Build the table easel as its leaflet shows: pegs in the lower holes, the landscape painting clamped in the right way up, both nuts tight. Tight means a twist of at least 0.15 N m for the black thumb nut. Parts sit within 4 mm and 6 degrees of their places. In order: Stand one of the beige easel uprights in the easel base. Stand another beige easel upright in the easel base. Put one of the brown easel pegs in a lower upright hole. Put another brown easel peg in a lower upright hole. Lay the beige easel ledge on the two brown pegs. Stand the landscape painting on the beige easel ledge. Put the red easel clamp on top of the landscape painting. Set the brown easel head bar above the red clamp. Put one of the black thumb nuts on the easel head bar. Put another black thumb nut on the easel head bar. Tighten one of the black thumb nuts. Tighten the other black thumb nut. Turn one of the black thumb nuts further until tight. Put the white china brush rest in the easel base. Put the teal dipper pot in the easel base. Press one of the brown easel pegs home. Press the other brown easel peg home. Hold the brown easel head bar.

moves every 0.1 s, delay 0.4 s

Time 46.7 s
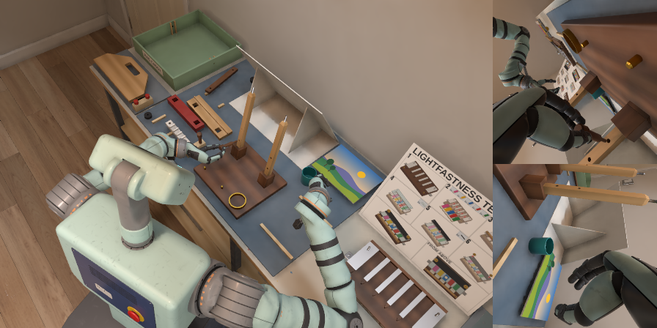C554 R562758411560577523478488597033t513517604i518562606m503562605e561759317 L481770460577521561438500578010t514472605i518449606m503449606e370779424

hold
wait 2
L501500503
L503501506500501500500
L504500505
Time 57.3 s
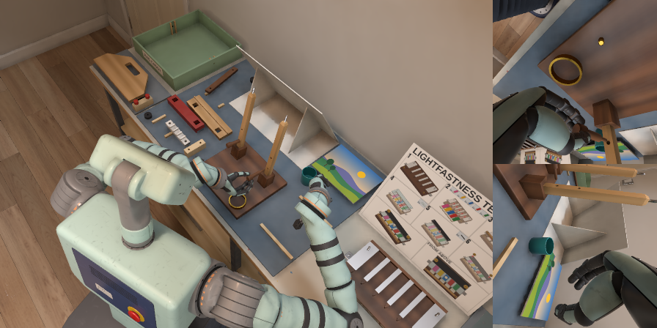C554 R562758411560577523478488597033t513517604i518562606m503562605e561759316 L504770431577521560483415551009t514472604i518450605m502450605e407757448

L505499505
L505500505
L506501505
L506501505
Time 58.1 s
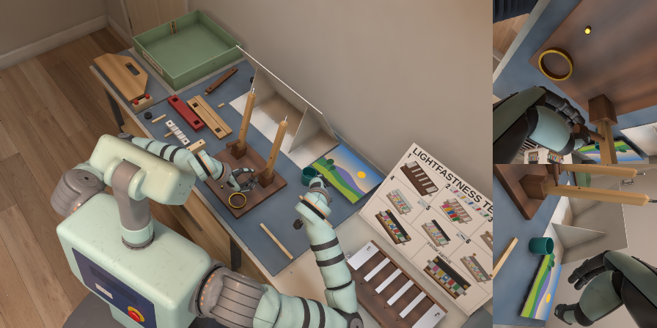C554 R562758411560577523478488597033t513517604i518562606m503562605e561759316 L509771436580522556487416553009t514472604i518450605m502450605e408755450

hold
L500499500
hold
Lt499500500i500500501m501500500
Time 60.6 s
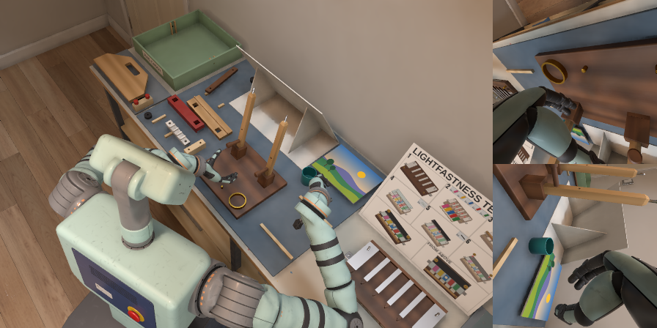C554 R562758411560577523478488597033t513517604i518562606m503562605e561759316 L481770449545532583438445555077t513506604i518416605m503416606e384764443

L480500528486476490500e494508490
L485501529486475491500
L489501530486475491500
L493502532486476491500
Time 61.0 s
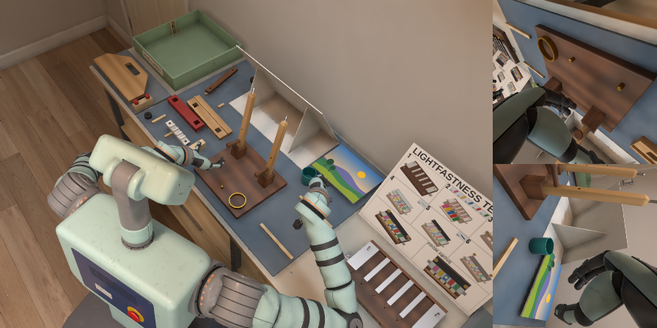C554 R562758411560577523477488597033t513517604i518562606m503562605e561759317 L470771459523545586416464541077t513506604i518416605m503416606e375768439

L498503533487476491500
L502504534487476491500
L506505536486476491500
L511506537486476490500
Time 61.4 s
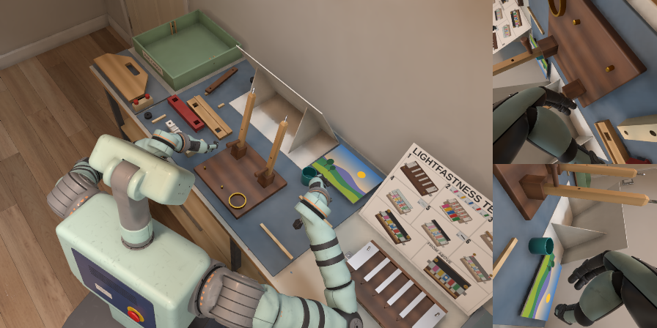C554 R562758411560577523478488597033t513517604i518562606m503562605e561759316 L464772473499563578402483513077t513506604i518416605m503416606e377770437

L513506538487476490500
L514506538487476491500
L513506536487478491500
L512505531489481492500
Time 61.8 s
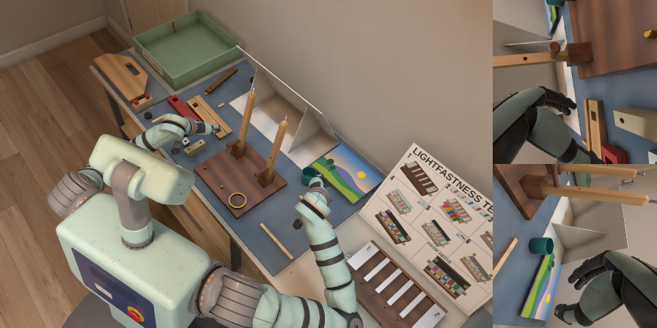C554 R562758411560577523478488597033t513517604i518562606m503562605e561759317 L466776489483580558403496478077t513506604i518416605m503416606e389771438

L509502524492485494500
L506501515495490496500
L503499508498495497500
L501498503
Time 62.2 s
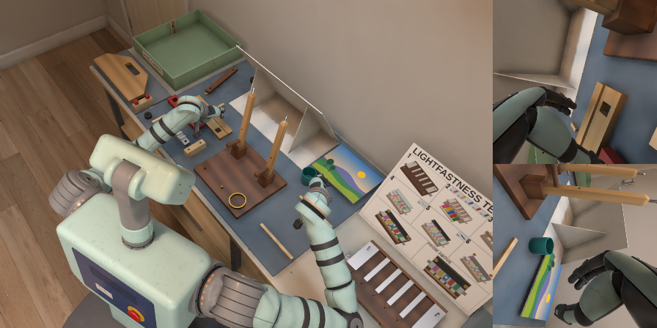C554 R562758411560577523478488597033t513517604i518562606m503562605e561759316 L471780505478592534416500446077t513506604i518416605m503416606e404767442

hold
hold
hold
hold
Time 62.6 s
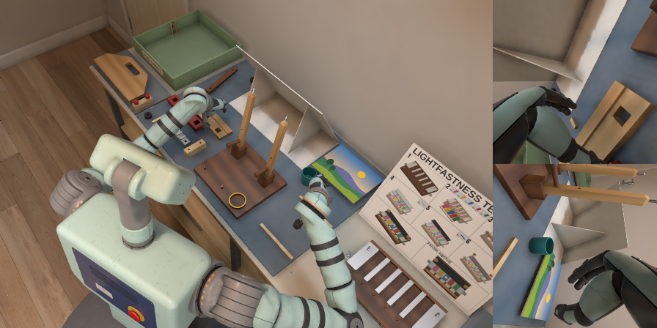C554 R562758411560577523478488597033t513517604i518562606m503562605e561759316 L473781509480594526421500438077t513506604i518416605m503416606e408765443

L500498499
L500497499
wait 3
L499506499
L499514499
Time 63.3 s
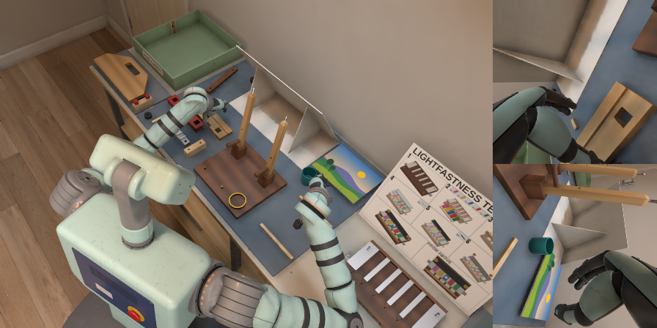C554 R562758411560577523478488597033t513517604i518562606m503562605e561759316 L473781509480594527421501438077t513506604i518416605m503416606e408765443

L499519499499499501500
L499520500
L499517499500500500500
L499511499
L499505499
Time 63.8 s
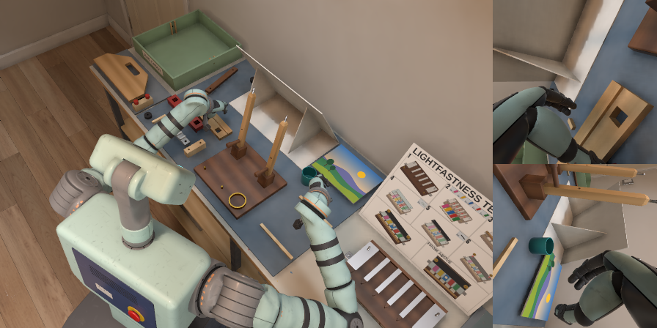C554 R562758411560577523478488597033t513517604i518562606m503562605e561759316 L473785509479594527421500438077t513506604i518416605m503416606e408766442

hold
hold
hold
Lt502487500i500508501m500512500
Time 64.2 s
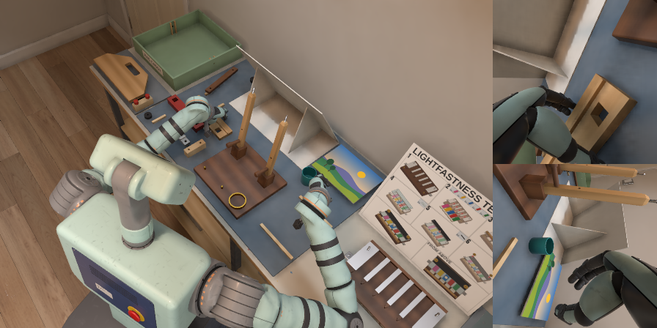C554 R562758411560577523478488597033t513517604i518562606m503562605e561759316 L473793509479594526422499438077t513506604i518416605m503416606e407768441

Lt503475501i500520502m500520500
Lt504463500i501519502m499514503
Lt503470498i501521499m499515500
Lt502464495i501523498m499517499
Lt501463494i500523498m499519497
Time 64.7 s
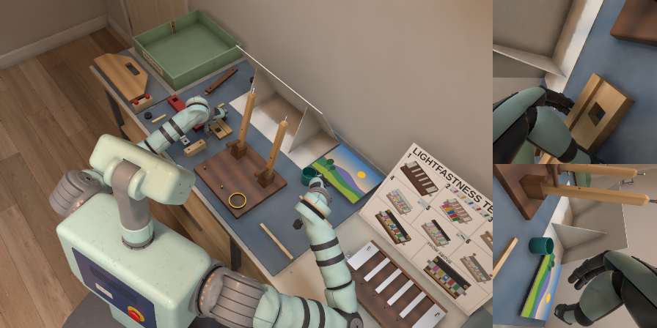C554 R562758411560577523478488597033t513517604i518562606m503562605e561759316 L473793509479594526422499438057t515495605i518424607m503425606e407768441

Lt500463495m500518498
hold
hold
R492496503499499502500t500494500i500506500m500506500 L499492500t501463494
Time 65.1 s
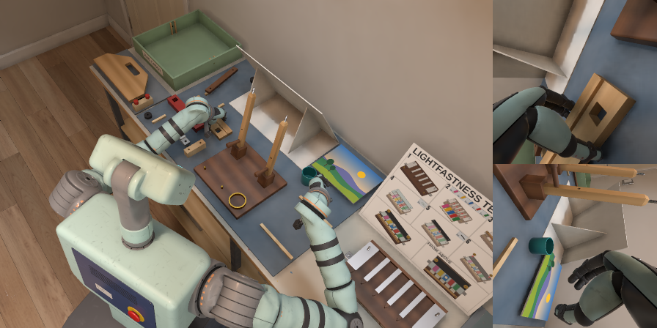C554 R562758411560577523478488597033t513517604i518562606m503562605e561759316 L473792509479594526422499438054t515494607i520427607m502427608e407768441

R483494507498498504500t500488500i500511500m500511500 L499483498500501500500
R469490513496495508500t500484500i500516500m500516500 L498473490499506500500
R457486517494493511500t500482500i500517500m500517500 L496468480498511500500
R450483520493492513500t500483499i500513499m500517500 L494467467496519501500
R447483522492491514500i500510498 L492468456495526502500
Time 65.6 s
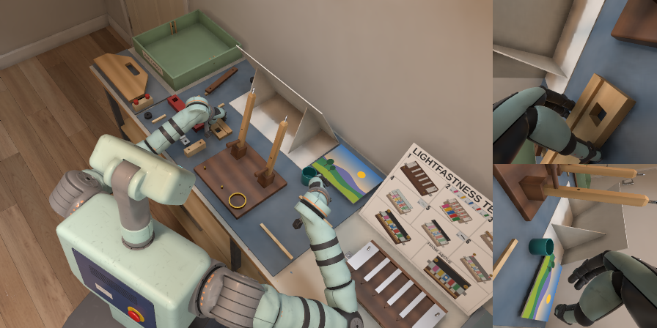C554 R560757412558578523477489597039t512514604i518565606m503565605e562758320 L473790509479594526422499438054t515493607i520427607m502427609e407767441

R446483522492491515500e493483551 L491468452495529502500
R446483522492491515500e488485549 L490468452494529502500
R446483523493491515500e485485547 L488466453494529502500
R447483523493491515500e481486544 L487466454494529503500
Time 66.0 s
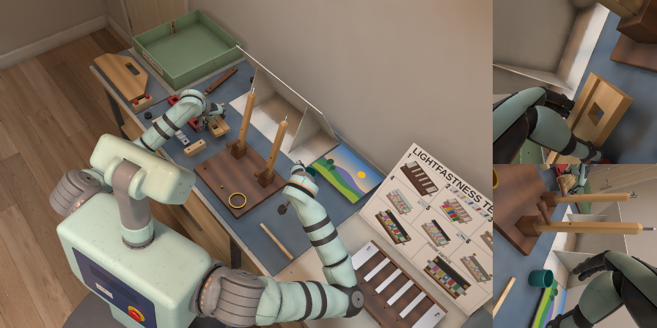C554 R538752421539590520467494594081t512491604i518586605m503588606e563751339 L471776495485595527408496462054t515493607i520427607m502427609e403768442

R447483522493491515500e477488542 L487465455494529503500
R446483522493491515500e473490540 L486464455494529502500
R446484523493491515500e470492538 L486465454493529502500
R448485522493491515500e467493535 L487465455493530503500
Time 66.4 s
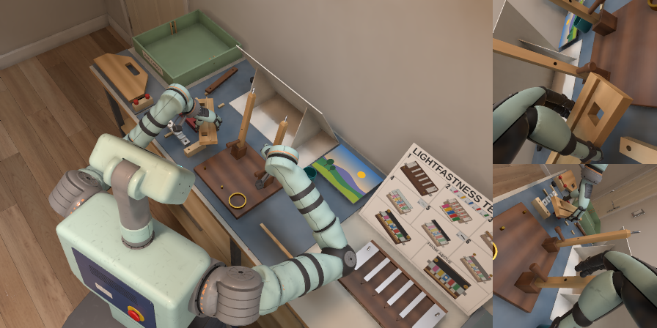C554 R514745432516598512456497590081t512490603i518589604m503589605e557743360 L467763475493597524400492505054t515493607i520427607m502427609e396763445

R454487519494492513500e468495529 L492469457493530503500
R462488516496494511500e472497523 L500476460494528502500
R474491511498496508500 L512490468495524502500
R485495506499498506500 L520502478496519502500
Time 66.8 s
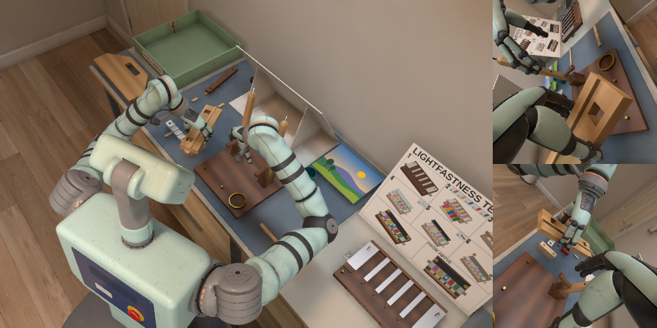C554 R489739442494600500444497583081t512490603i518589604m503589605e544738377 L461748455499598518413491549054t515493607i520427607m502427609e389750453

R494497502500499503500 L515503489497510501500
L506500495499503500500
hold
L499498498500500499500
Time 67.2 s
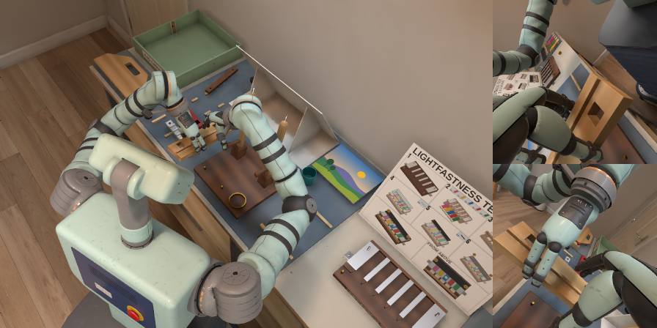C554 R476735447482598494439494579081t512490603i518589604m503589605e535736385 L465744442501599511437492577054t515493607i520427607m502427609e397744456

L499498499
hold
hold
hold
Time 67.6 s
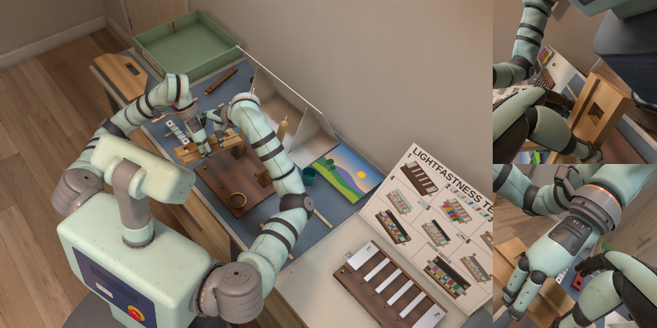C554 R476735448481598494439493579081t512490603i518589604m503589605e535736385 L466744441501600510439493579054t515493607i520427607m502427609e398744455

L501498498
hold
hold
hold
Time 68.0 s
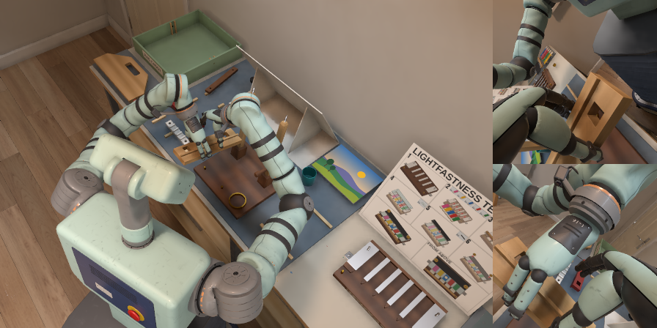C554 R476735448481598494439493579081t512490603i518589604m503589605e535736385 L466744441502600509439494579054t515493607i520427607m502427609e398745455

R501504498498499503500
R501510499495499505500
R499514499495499505500
R498515498497499503500
R497515497499500502500
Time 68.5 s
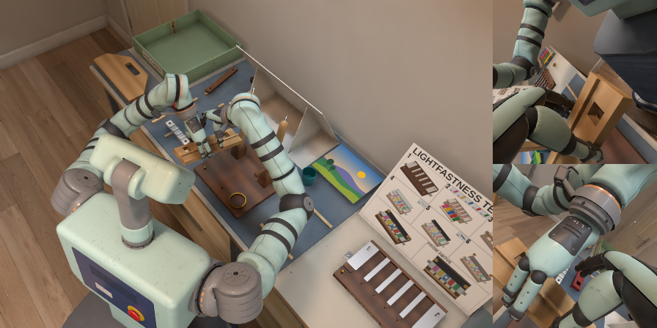C554 R476736447480598493439493579081t512490603i518589604m503589605e535737384 L466744441502600509439494579054t515493607i520427607m502427609e398745455

R496513496
R497510496500500500500
R498507497
R499504498
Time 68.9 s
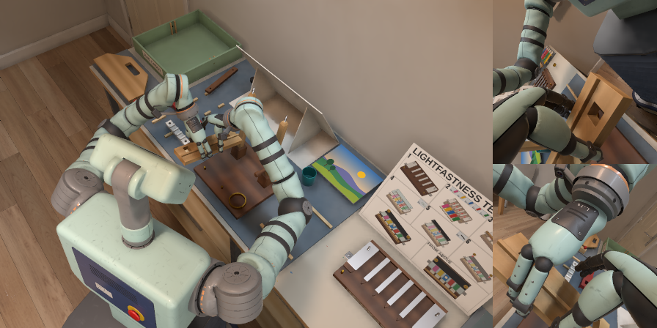C554 R475743447474596487438494579081t512490603i518589604m503589605e534742383 L467744441502600509439494579054t515493607i520427607m502427609e398745455

hold
hold
hold
hold
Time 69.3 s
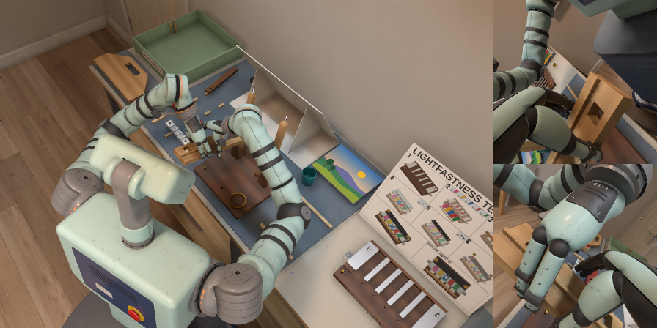C554 R474747447474596487438494579081t512490603i518589604m503589605e534745382 L467744441502600509439494579054t515493607i520427607m502427609e398745455

Rt500502501i500494501m500498500
Rt500508501i500488501m500492500
Rt500511501i500485501m500488500
Rt500511501i500489500m500488500
Rt500509500i500495500m500489500
Rt500497500i500501500m500495500
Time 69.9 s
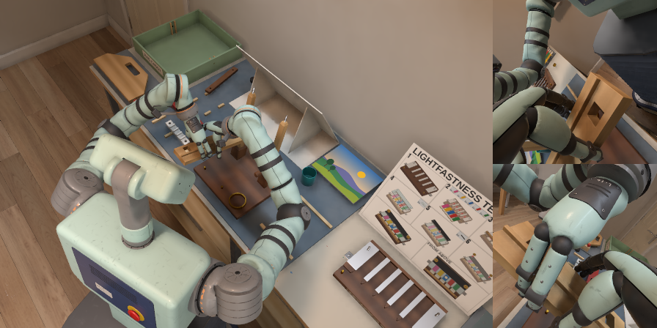C554 R474747447474596487438494579076t512493604i518580605m503584605e534745382 L467744441502600509439494579054t515493607i520427607m502427609e398745455

Rt500492499i500499500m500501500
Rt501511501i500488499m500496499
Rt502533499i500477497m500489498
Rt503546494i499470494m501485497
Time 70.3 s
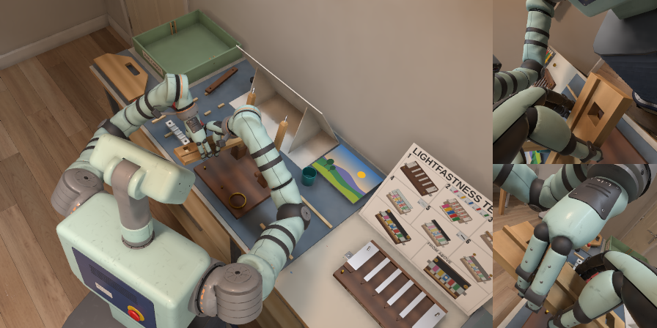C554 R474747447474596487438494579062t512500606i518575605m503574606e534745382 L467744441502600509439494579054t515493607i520427607m502427609e398745455

Ri499471494
Rt503540491i499469493m500485497
Rm500485497
hold
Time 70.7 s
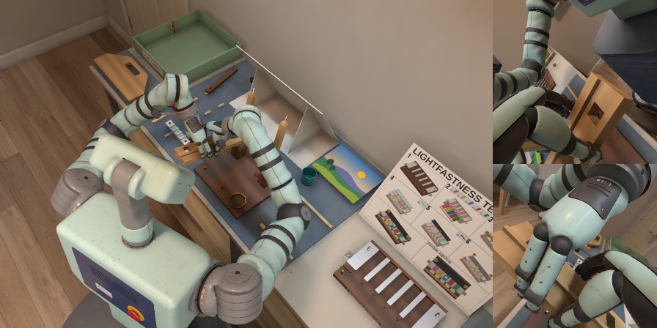C554 R474747447474596487438494579054t513505606i517572605m504572605e534745382 L467744441502600509439494579054t515493607i521427607m503426609e398745455

Rt502540491
L500499499t501472497i499517499m500514498
L500498499t500491500i500506500m500505500
Lt500501500i500499500m500499500
Lt500501500m500499500
Lt500501500i500499501m500498500
Lt500501500i500499501m500498500
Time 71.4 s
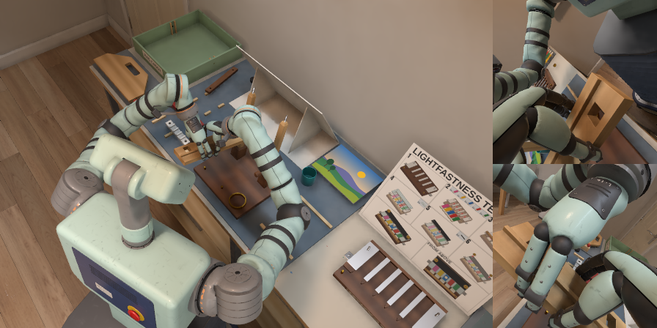C554 R474747447474596487438494579054t513505606i517571605m503571605e534745382 L467744441502600509439494579055t514494607i521426607m503426609e398745455

Lt500505499i500495499m500494498
Lt499509498i498491498m500491497
L500497499t499511498i497489497m501489497
L501492500t499509498i497488496m501493498
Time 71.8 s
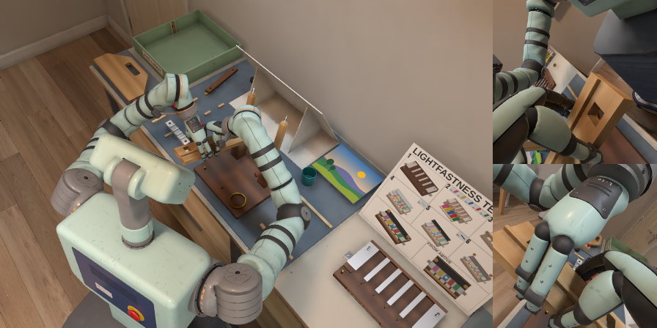C554 R474747447474596487438494579054t513505606i517571605m503571605e534745382 L467744441502600509439494579060t514496607i521423607m503423609e398744455

L502487502t499506498i499495498
L499481506500498500500t499502499i500501500
L493478510500495500500i500503501m500501500e496485504
L478483515500488499500e478492501
